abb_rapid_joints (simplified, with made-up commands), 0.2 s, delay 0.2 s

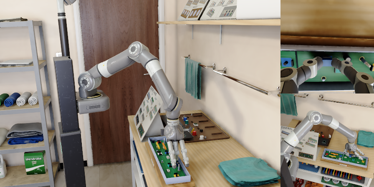R joints 39 58 -33 83 21 55 4, 371 -565 62, -1 -6 -100, -19 -98 6, 15, tips 0 -20 174, 30 125 157, 0 18 177, -30 121 160. Torso joints 822. Base. Camera -190 -1717 738, 31 92 -26, 94 -33 -4
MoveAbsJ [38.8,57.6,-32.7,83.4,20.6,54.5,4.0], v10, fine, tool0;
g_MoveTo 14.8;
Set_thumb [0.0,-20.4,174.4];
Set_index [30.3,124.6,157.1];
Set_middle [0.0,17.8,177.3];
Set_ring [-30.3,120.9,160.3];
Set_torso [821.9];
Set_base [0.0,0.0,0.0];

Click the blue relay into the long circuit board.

MoveAbsJ [39.4,59.4,-32.0,82.6,21.4,53.5,4.1], v40, fine, tool0;
g_MoveTo 0.4;
Set_thumb [0.0,2.3,164.0];
Set_index [30.3,126.6,155.8];
Set_middle [0.0,-20.3,157.4];
Set_ring [-30.3,126.0,155.0];
Set_base [0.1,0.0,0.0];
